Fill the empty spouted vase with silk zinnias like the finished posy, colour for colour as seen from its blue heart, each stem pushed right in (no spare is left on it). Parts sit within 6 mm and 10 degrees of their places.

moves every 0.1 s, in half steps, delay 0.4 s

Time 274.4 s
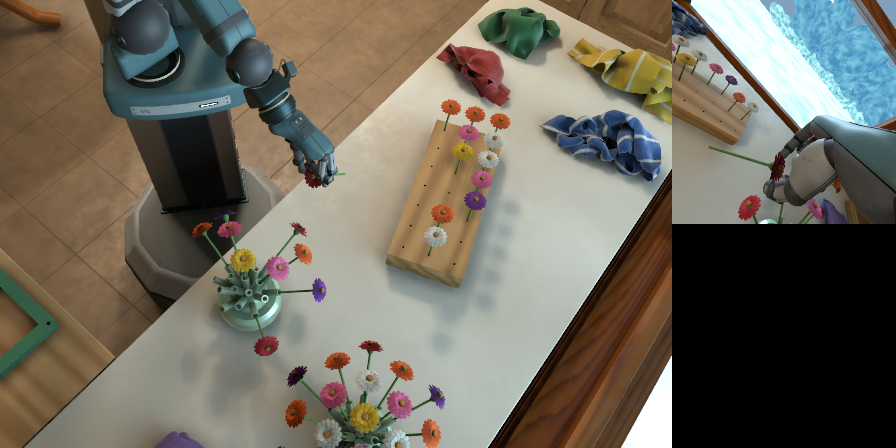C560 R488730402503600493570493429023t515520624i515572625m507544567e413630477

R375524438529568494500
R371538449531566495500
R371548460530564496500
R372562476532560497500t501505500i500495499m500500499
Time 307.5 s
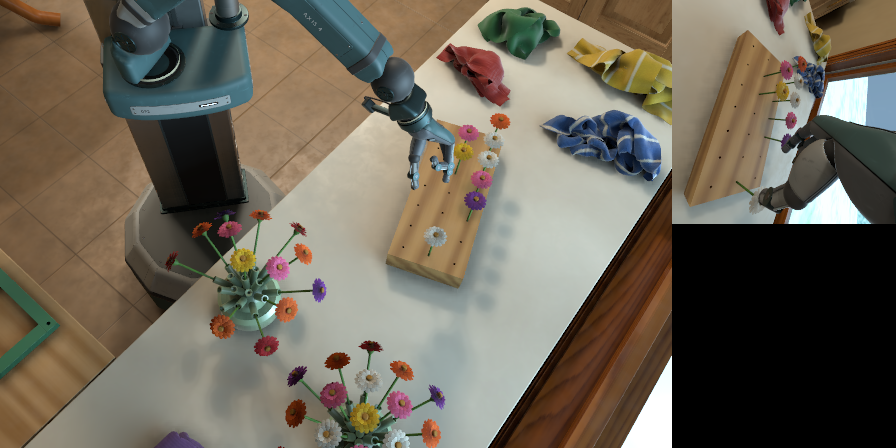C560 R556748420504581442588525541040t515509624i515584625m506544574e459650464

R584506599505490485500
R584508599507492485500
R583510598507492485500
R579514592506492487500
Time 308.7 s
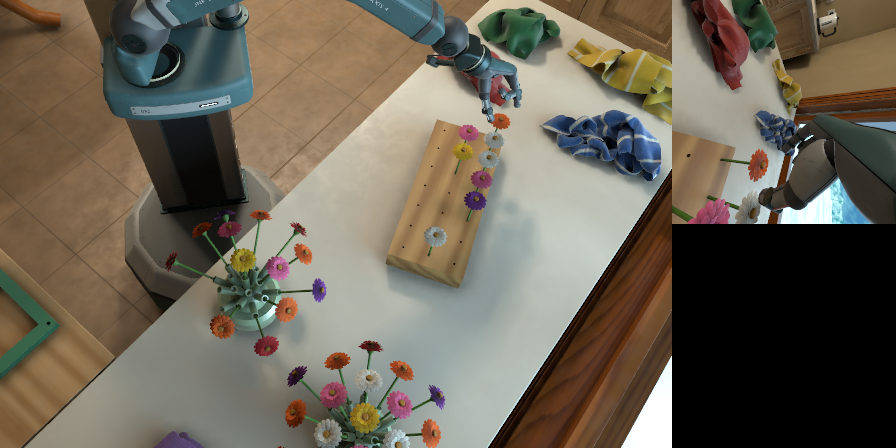C560 R597755466531582452584500555040t515509624i515584625m506544574e479669479

R501538498t500505500i500495500
R500530500t500504500i500495500
R500518500t500503500i500495500
Rt500503500i500495500
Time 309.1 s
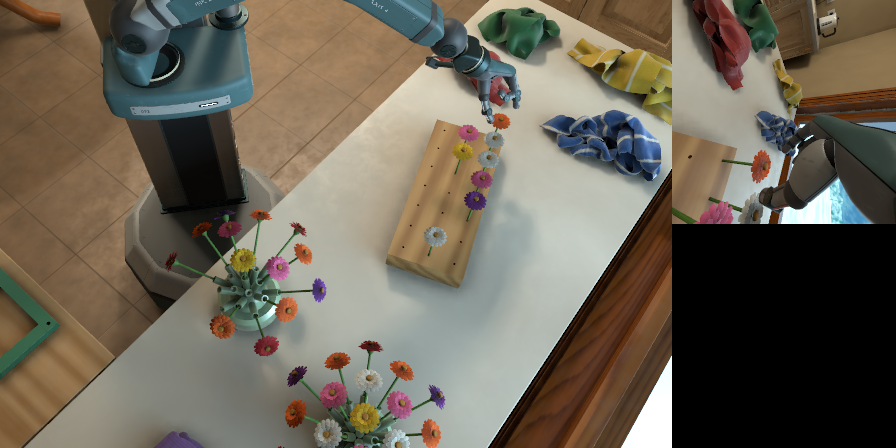C560 R597758466531582452584500555035t515512624i515581626m506544574e480671479

Rt500504500i500494500
Rt500504500i500494500
Rt500501500i500498500
R498496499t501505500i501495499m500500498
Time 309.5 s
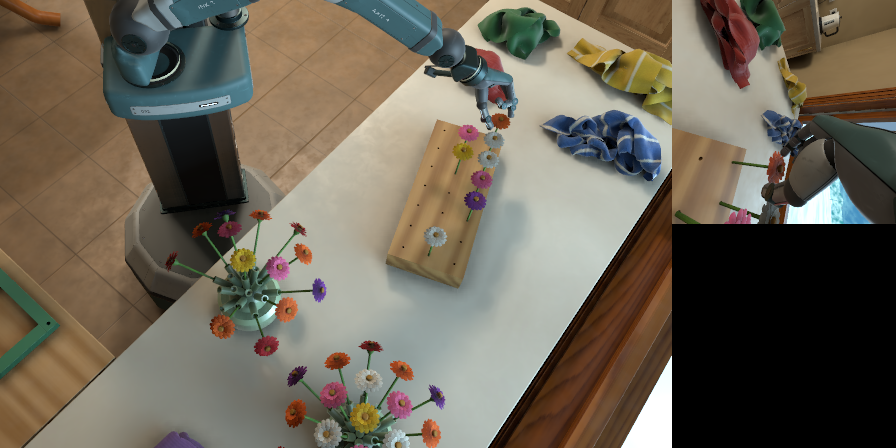C560 R597762466531582452584500555028t515516624i515575626m506544574e482673479

R498482499m500500497
R500464500t501507499i501494499m500500497
R500440500t500507499i500494499m500500497
R496426500502502501500t500506499m500500497
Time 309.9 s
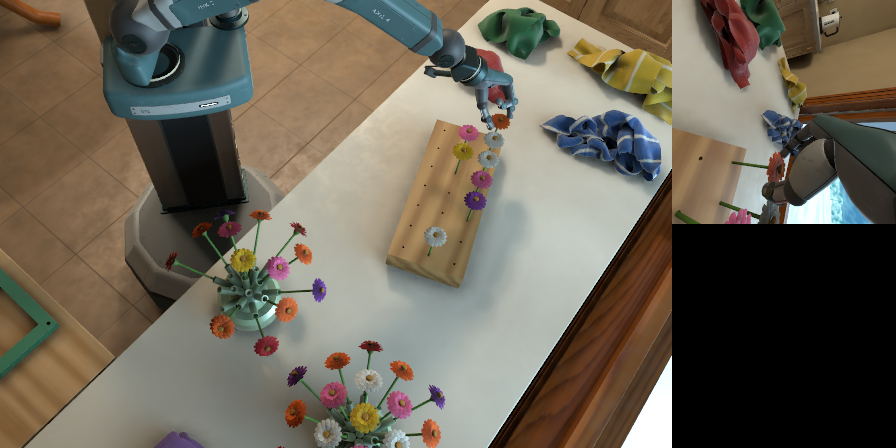C560 R597762466531582452584500555026t515517624i515573626m506543574e481673479

R472430498505506503500m500500497
R444446496509510504500
R412460490514516509500m500501498
R391470483516520512500
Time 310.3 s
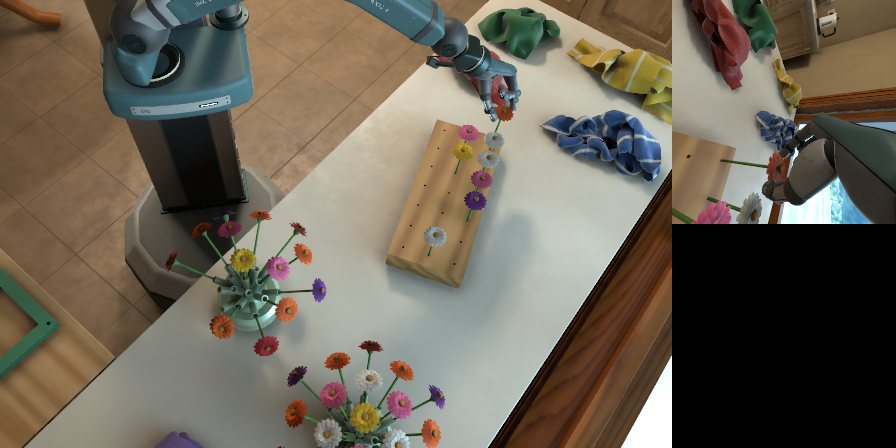C560 R597751466531582452584500554025t515518624i515572625m506544570e478668479

R383476477517522515500
R382480470517524515500
R382484461516526512500
R381486456515526511500
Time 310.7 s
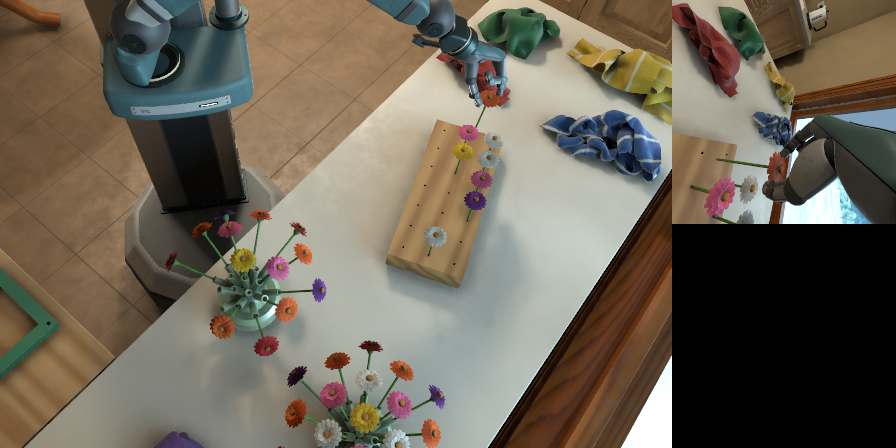C560 R580742465522588457589500545024t515519624i515572625m506544567e466653478

R384486451514528513500
R386488447514530513500
R385490444513530510500
R386490443513532510500
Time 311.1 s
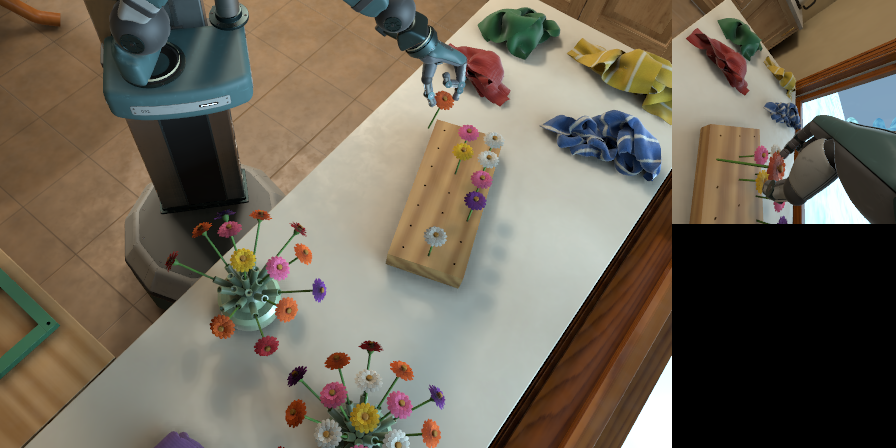C560 R555738458508593465596502529024t515519624i515571625m506545567e449641477

R387490439513534510500
R388492437511536510500
R387492435512538508500
R386492432512540508500
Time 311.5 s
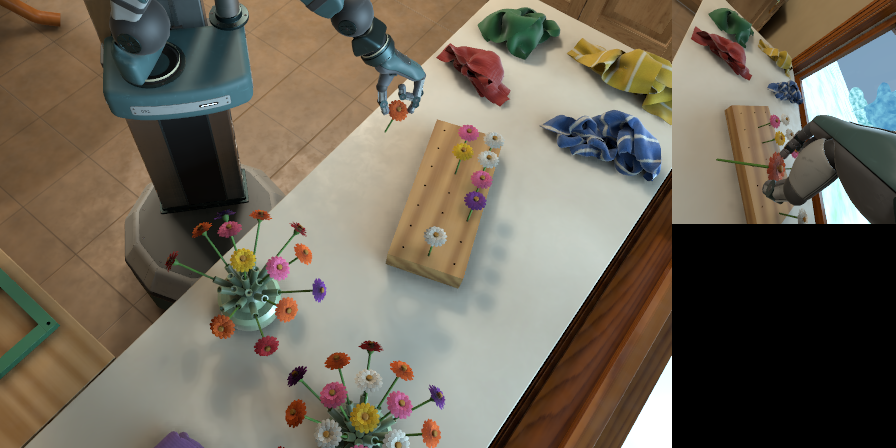C560 R530736448495596474599507508024t515519624i515571625m506545567e433634476

R388494428512542508500
R389496426512544508500
R387496426513548506500
R388496424511550505500
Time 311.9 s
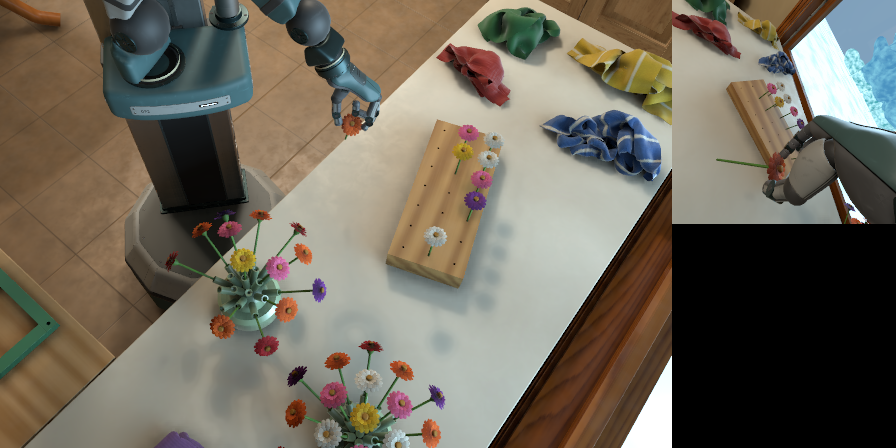C560 R507734437485598486597513482024t515519624i515571625m506545567e419631478

R387500419512552503500
R389502416512554503500t499504499i501495499
R389504411512556503500
R390506409511556501500
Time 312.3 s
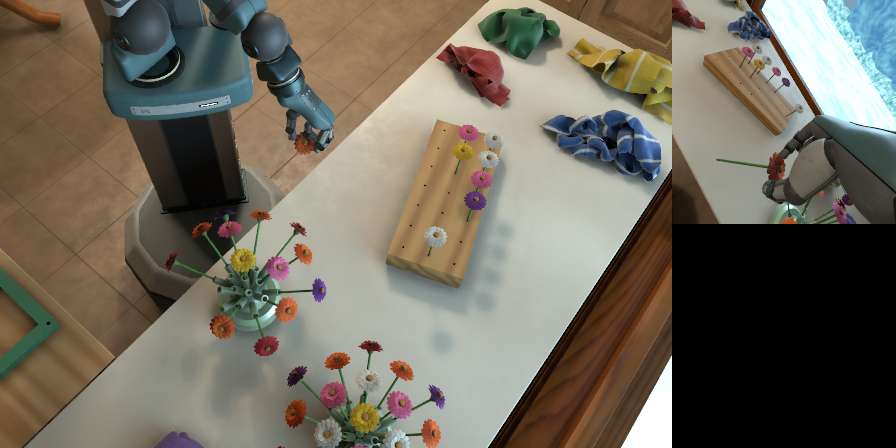C560 R484733423479598501585519452024t515519624i515571625m506545567e411630481

R392510406509558500500
R395514403510558498500
R399518398510556498500
R403522396508554497500
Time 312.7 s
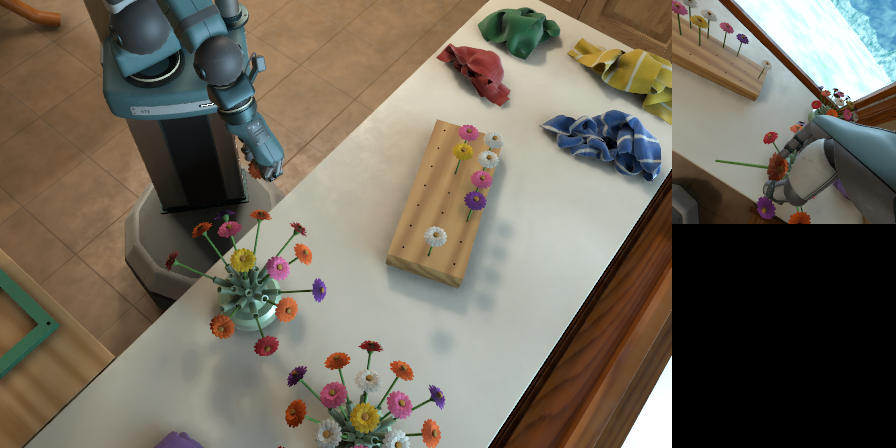C560 R463734408482597518560525424024t514519624i515571625m506545567e410630480

R408524394507554494500
R412526395507552494500
R416530395507548494500
R425530399504542495500
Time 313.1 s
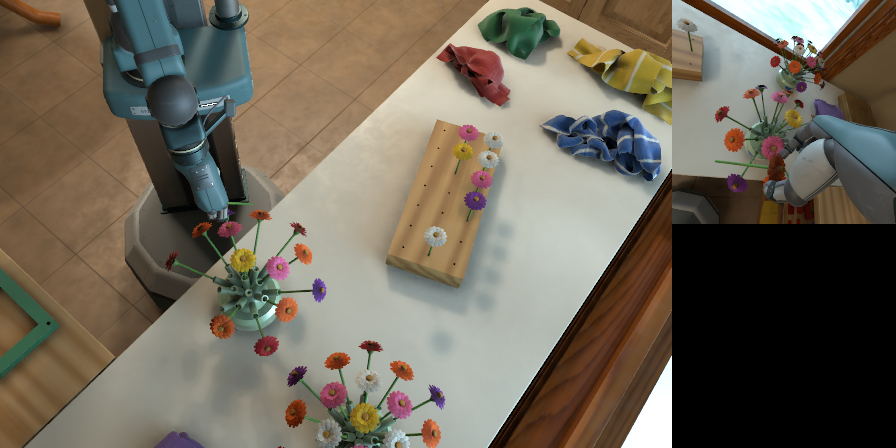C560 R445737389494595530525531408024t514519624i515571625m506545567e412631469

R440526419503534495500
R456518442502524496500
R476510471
R490504489498504499500
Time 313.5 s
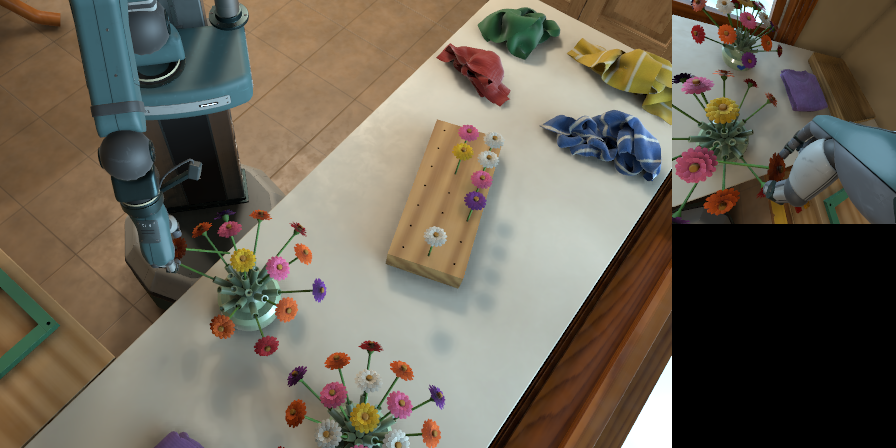C560 R429743368509593535494536407024t514519624i515571625m506545567e412636451

hold
hold
hold
Rt501505500
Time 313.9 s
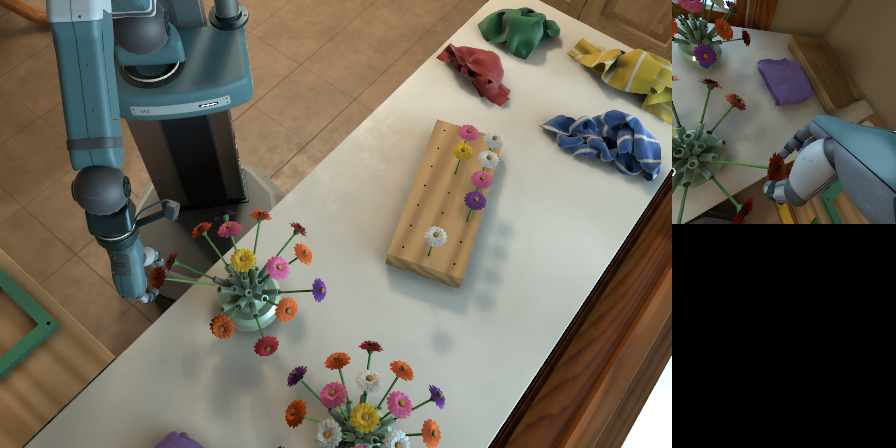C560 R424745360515593535484537408024t514519624i515571625m506545567e411640444

R502502501496496500500
R508508502488490501500
R514512502487490500500
R516516503493492501500
R521522503497494501500
